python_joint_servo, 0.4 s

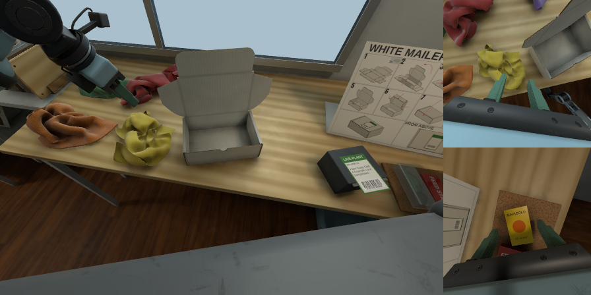R joints 94 106 -87 92 82 -63 72, 286 -740 843, 4 -25 -97, -99 -14 -1, 81. L joints 120 42 -79 98 87 -83 13, 578 177 1006, 26 -21 -94, -68 -73 -3, 44. Torso joints 391. Base. Camera 192 -10 1285, 58 -8 -81, -14 -99 0
right.servo_j([1.632, 1.857, -1.525, 1.599, 1.423, -1.104, 1.262])
right.gripper.move(0.081)
left.servo_j([2.096, 0.737, -1.383, 1.713, 1.524, -1.453, 0.222])
left.gripper.move(0.044)
torso.move(0.391)
base.move(0.000, 0.000, 0.000)

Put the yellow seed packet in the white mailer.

right.servo_j([1.593, 1.823, -1.594, 1.579, 1.413, -1.002, 1.305])
right.gripper.move(0.075)
left.servo_j([2.096, 0.737, -1.383, 1.715, 1.525, -1.453, 0.222])
